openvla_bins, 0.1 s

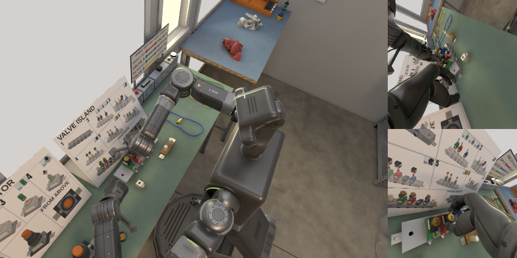R -274 95 1085, -17 59 79, -38 -78 50, 26, tips 14 26 124, 23 67 125, 6 67 125, -10 41 65, -22 39 59. L -311 261 947, -54 35 77, -42 67 -61, 29, tips 15 -25 125, 24 -69 125, 6 -69 125, -10 -40 66, -21 -39 59. Base. Camera 1065, 17 -58 -79

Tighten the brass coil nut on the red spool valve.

128 128 128 134 107 99 71 128 128 128 128 128 128 128 128 128 128 128 128 128 128 128 128 128 128 128 128 128 76 128 128 128 128 128 128 128 128 128 128 128 128 128 128 128 128 128 128
